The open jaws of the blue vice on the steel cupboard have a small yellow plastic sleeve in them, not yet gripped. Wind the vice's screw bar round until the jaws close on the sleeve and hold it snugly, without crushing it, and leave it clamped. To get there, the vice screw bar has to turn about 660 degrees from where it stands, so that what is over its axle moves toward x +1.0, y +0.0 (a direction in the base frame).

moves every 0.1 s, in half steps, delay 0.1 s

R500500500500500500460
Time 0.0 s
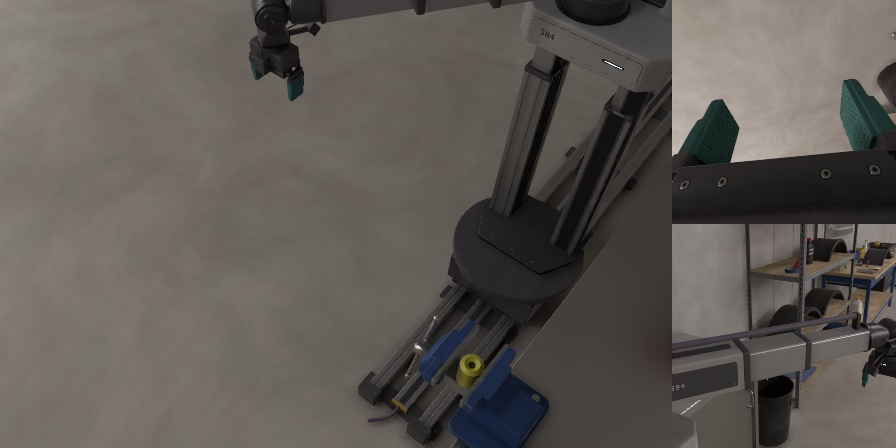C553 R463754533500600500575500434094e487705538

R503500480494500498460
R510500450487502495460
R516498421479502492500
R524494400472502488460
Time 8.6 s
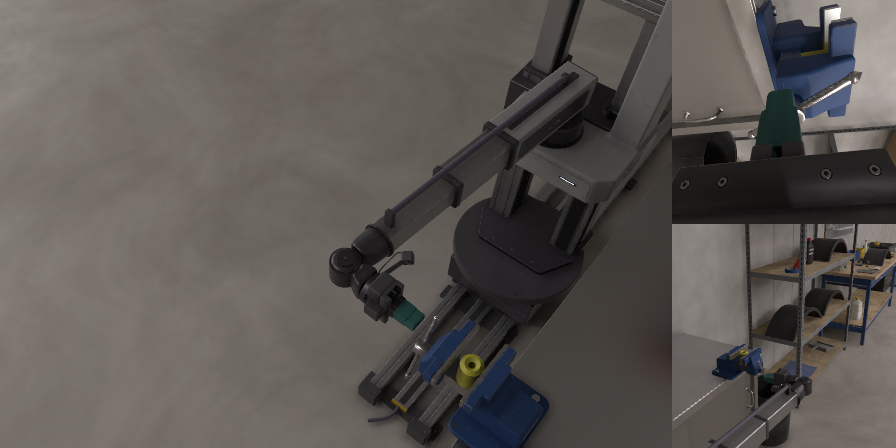C553 R536803412575505434504400497000e517801461

R536484473494500494500
R520476480491500488500
R507468486488500485500
R495462485485500484500
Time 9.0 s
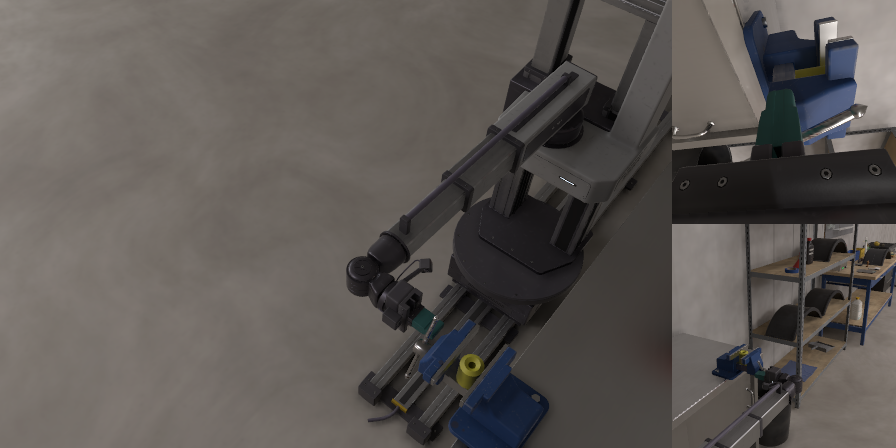C553 R543801407575499434499400500000e524801457

R485460482483500483500
R476462472485500484500
R468462465487500484500
R461478456491500490500
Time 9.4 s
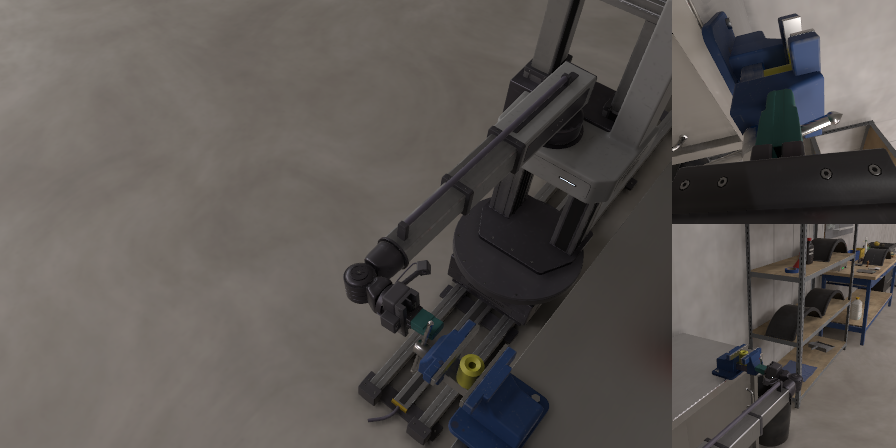C553 R541793403574484435488401510000e522801452

R458492451497502497500
R458512451504502506500
R461528454510502512500
R469544463517500519500
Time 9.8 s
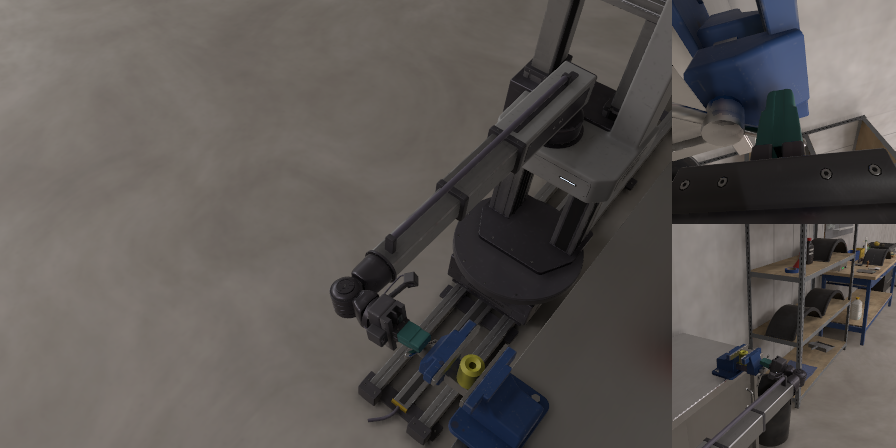C553 R534792394574481435486402512000e515801444

R476554472521500525500
R487562484524500528500
R497566497524502528500
R507568509526502529500
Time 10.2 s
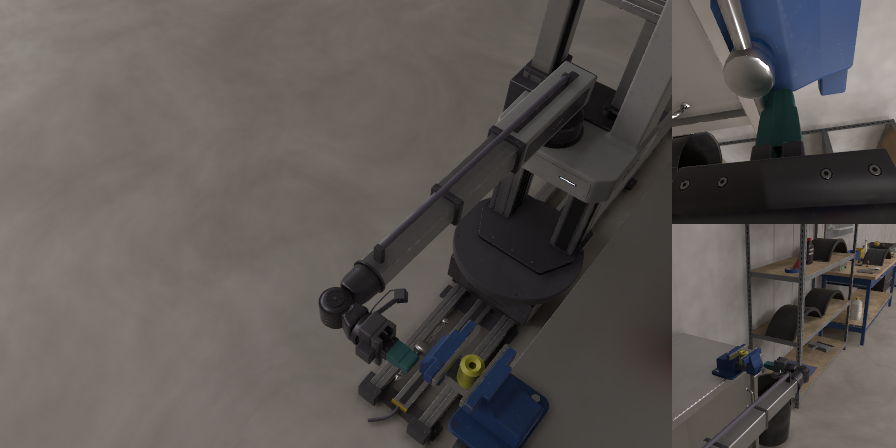C553 R529801388575501434500400499000e510801438

R515566518524500528500
R523554530519498524500
R534532540511500517500
R543516545507500509500
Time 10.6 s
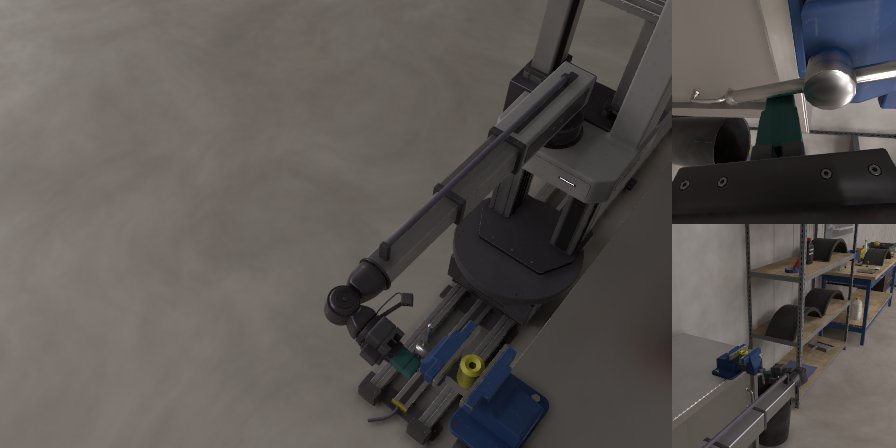C553 R532813392573524436517403484000e514801441

R546502549502498501500
R545484546494498494500
R541468540486498486500
R531452531482498481500
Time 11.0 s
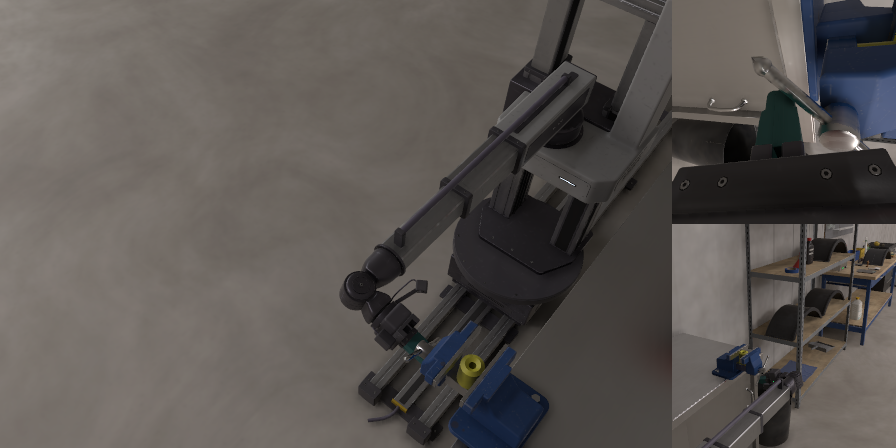C553 R540814400572525436519403483000e522801450

R523442523477498475500
R513436511476500472500
R501434498475500470500
R491432490474500471500
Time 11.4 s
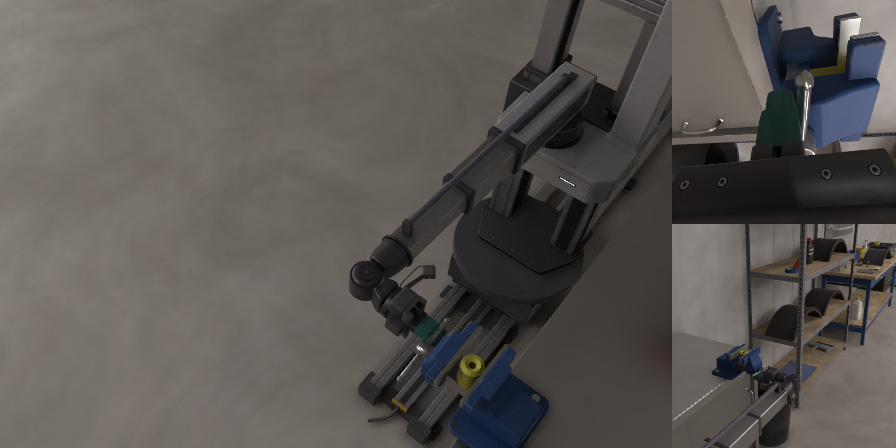C553 R544804404575505434503400497000e525801455

R482436481475500476500
R471454468481500482500
R463472457488500487500
R460486451
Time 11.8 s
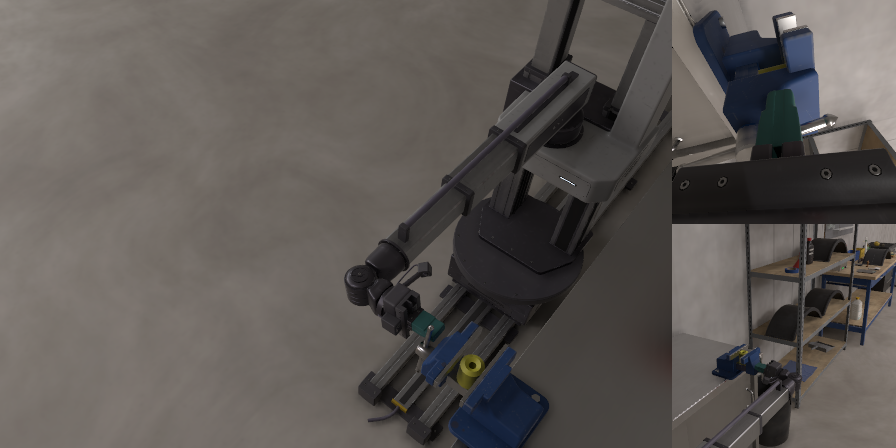C553 R541792401574482435487402512000e522801451

R459504449502500501500
R462524452509500510500
R466538458513502516500
R473550469518502521500
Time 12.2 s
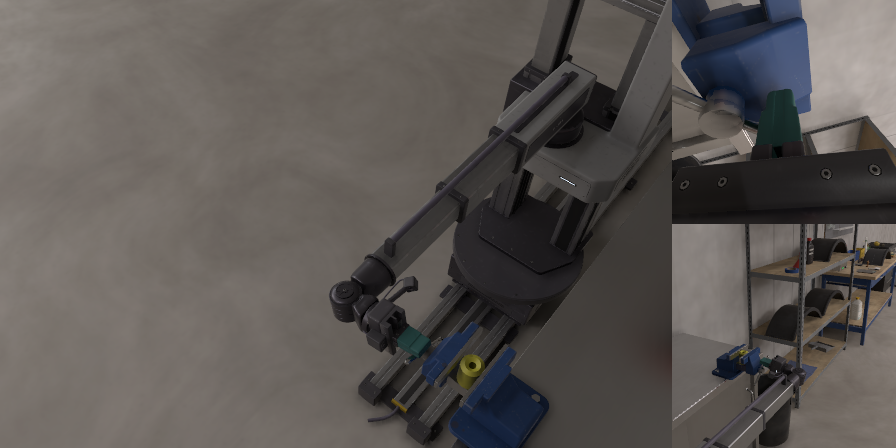C553 R534792392574483435487401511000e514801441

R482560479522500527500
R495566492526500529500
R503568503526500529500
R512566515524500528500
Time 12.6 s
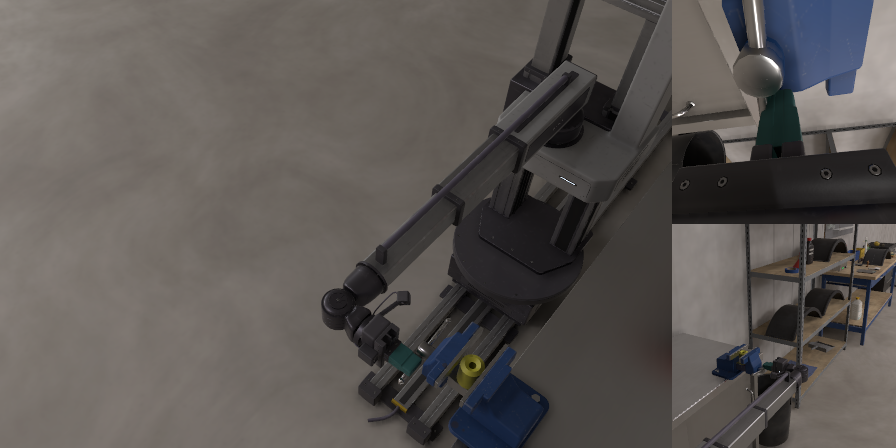C553 R531803388575505434503400497000e511801438

R519560524520500526500
R531540537515500518500
R539524544510500512500
R545508546503500503500
